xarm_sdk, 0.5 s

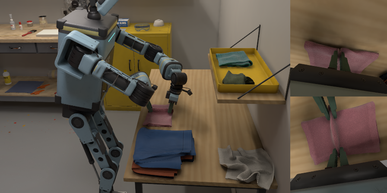R 313 -3 833, 35 -1 -94, -4 -100 0, 9. L 426 -9 833, -24 1 -97, -4 -100 0, 9. Base. Camera 478 -1594 1717, -11 89 -45, 99 10 -4
right.set_servo_cartesian([312.6, -3.4, 833.3, -179.8, -20.3, -2.1])
right.set_gripper_position(71)
left.set_servo_cartesian([425.7, -9.2, 833.3, 179.9, 14.0, -2.4])
left.set_gripper_position(69)
base.move(0.0, 0.0, 0.0)

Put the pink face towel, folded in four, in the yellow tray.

right.set_servo_cartesian([315.6, -5.2, 899.6, -180.0, -20.3, 0.5])
right.set_gripper_position(35)
left.set_servo_cartesian([427.7, -8.1, 899.3, 180.1, 14.8, 1.0])
left.set_gripper_position(36)
